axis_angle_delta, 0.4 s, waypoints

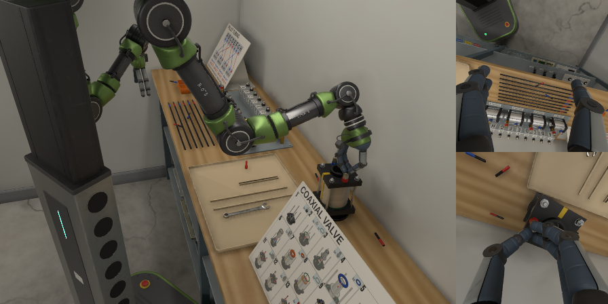R 485 -581 1075, 0 2 -100, 19 98 1, 0, tips 0 -8 145, 12 6 146, -12 7 147. L 414 319 1123, 0 0 -100, 42 91 0, 126, tips 0 75 145, 12 -74 147, -12 -74 147. Base. Camera -517 -900 1780, 65 52 -55, 63 -78 1

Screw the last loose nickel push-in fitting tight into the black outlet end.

right position: 0.0 0.1 -1.2; rotation: -0.06 -0.01 1.00 16.9; thumb: 0.0 -0.1 0.1; index: 0.0 0.2 0.1; middle: 0.0 -0.1 0.0
left position: 0.0 0.0 0.0; rotation: -1.00 -0.02 0.08 0.1
base: 0.0 0.0 0.0
